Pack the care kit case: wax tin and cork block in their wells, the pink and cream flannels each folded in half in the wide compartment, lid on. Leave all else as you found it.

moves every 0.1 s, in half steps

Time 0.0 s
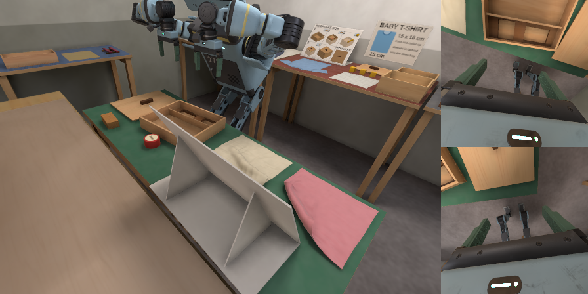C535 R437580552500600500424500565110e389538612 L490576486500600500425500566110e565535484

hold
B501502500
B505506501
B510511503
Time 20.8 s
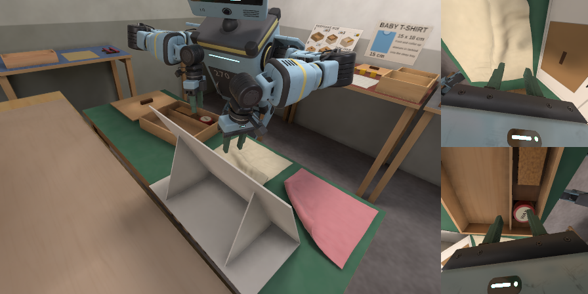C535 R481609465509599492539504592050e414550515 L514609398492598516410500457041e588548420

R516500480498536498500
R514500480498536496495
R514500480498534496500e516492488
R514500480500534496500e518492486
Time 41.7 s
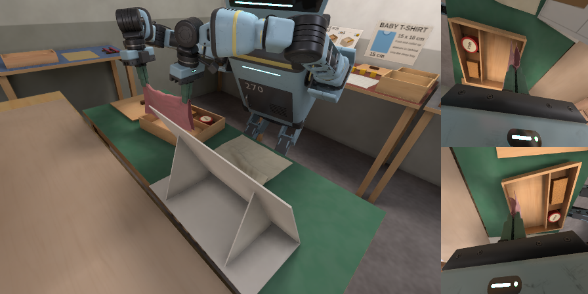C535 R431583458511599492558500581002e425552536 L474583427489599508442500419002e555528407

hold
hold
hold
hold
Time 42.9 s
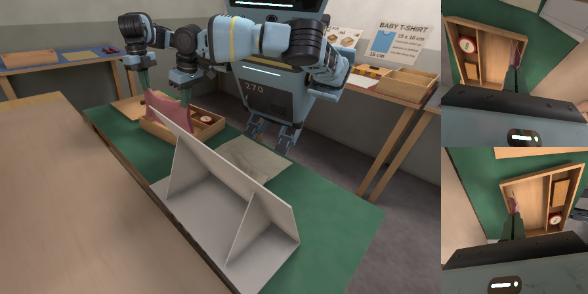C535 R432589459511599491558500581002e424553538 L472589428489599508441500419002e554530407

R496556498 L486556500
R490552488 L488550492
R488546484 L494544492500502502500
R500540500496500504500 L508540508496502504500
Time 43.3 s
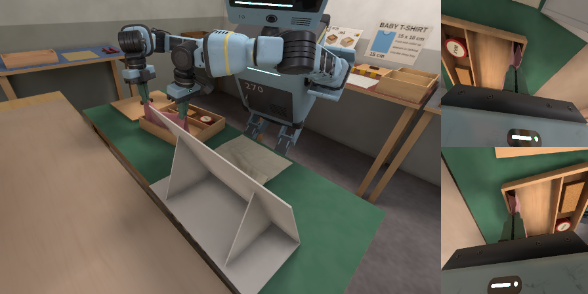C535 R430600456511599491559501581002e424558538 L470600427488599508440499420002e551536407

R513536522490500508500 L523538527492500506500
R523534539488500508500 L531534537488500508500
R527536543490500508500 L533534539488500510500e512470504
R529538543490500508500 L533538539490500508500e508476506
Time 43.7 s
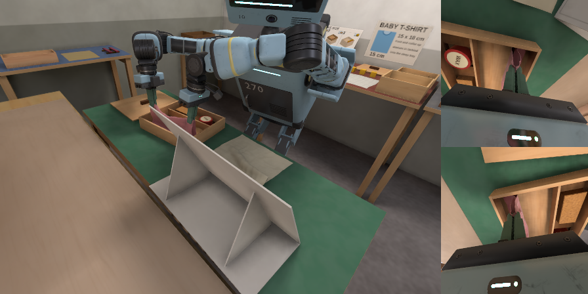C535 R435608464505598483558511581002e425561549 L477608435482598499441488420002e554532406

R529540543490500508500 L533540541490500508500e502480510
R527540541490500506500 L531540539490500508500e496482516
R523542537490500506500 L529542533490500506500e492484520
R517544530492500506500 L523544525492500506500
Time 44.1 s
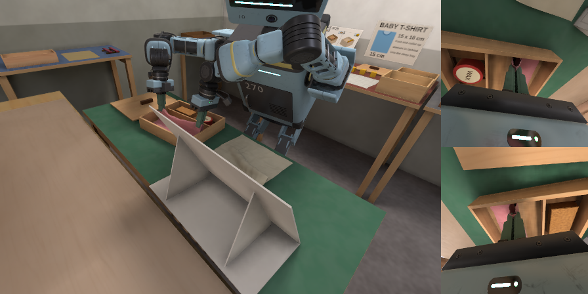C535 R441617473499597475557520580002e428564562 L484617443477597492442479421002e554529409

R513544522492502506500 L518542520494502506500e488508508
R510538516494500504500 L514536514494502504500e488524498
R508528512496500504500 L510530510496500502500e488524498
R504518508496500502500 L506518506496500502500
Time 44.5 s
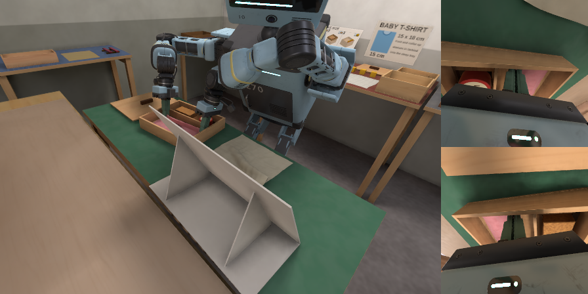C535 R443625476496596472557525578002e430566568 L486625446474596488442475422002e551532410

L502508502498500502500
R500502500 L500502500
hold
hold
hold
